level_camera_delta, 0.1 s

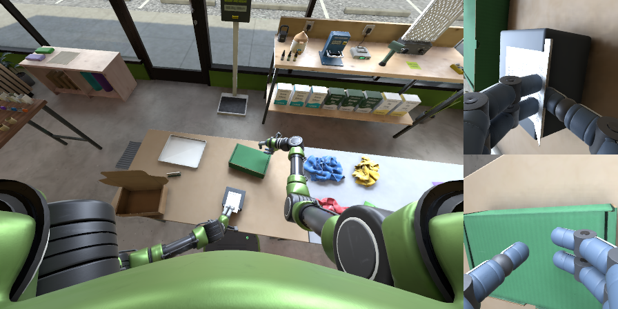R 202 855 527, -28 91 29, 86 37 -33, 20, tips 0 -19 145, 12 17 146, -12 18 147. L -6 916 170, 37 58 72, -15 81 -57, 0, tips 0 7 144, 12 -7 146, -12 -7 146. Base. Head 0 60. Camera 1805, 0 87 50, 100 0 0

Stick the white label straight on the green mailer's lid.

R500500500500500500499t500500500i500500501m500500501 L502472509t500495497i500506497m500507497 B500500500
